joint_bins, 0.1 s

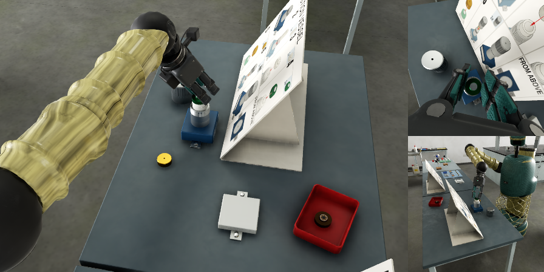R joints 122 10 68 83 101 56 45, 859 194 129, 46 24 -85, 47 -88 0, 33. Torso joints 401. Base. Camera 692 -586 794, 15 68 -72, 98 -22 0

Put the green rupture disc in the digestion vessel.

128 128 128 128 128 128 128 117 128 128 128 128
